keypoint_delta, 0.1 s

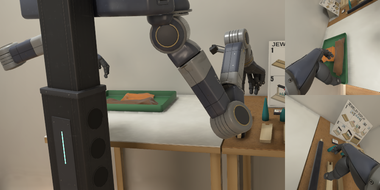R 354 368 1425, 0 100 0, 63 0 78, 80, tips 15 -1 125, 24 94 125, 6 94 125, -10 40 66, -21 39 60. L -235 338 1805, 0 100 0, -98 0 -20, 80, tips 15 1 124, 24 -94 126, 6 -94 125, -10 -40 66, -22 -39 59. Base. Camera 1281, -2 24 97, 100 7 0

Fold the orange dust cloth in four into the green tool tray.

done
